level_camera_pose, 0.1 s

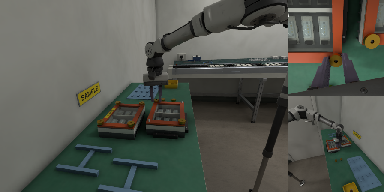R 40 277 666, 0 100 0, -100 0 -1, 24. Base. Camera 346, -2 36 93, 100 6 0
R510569416500600500400500499024 B500500500

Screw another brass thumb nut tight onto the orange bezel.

R510569416500600500402500519000
